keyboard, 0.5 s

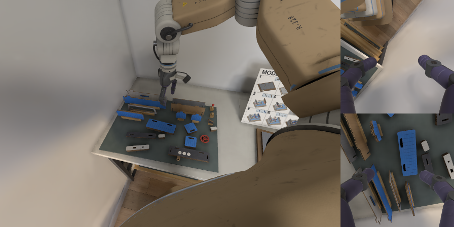R -7 426 429, 0 100 0, -46 0 -89, 65, tips 0 -41 146, 0 40 147. L -339 147 -92, -1 100 0, -87 0 -48, 60, tips 0 39 146, 0 -38 146. Base. Head -31 52. Camera 649, 0 78 62, 100 0 0

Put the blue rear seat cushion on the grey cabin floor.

R> d1 L> d2 B 3 4 1.3
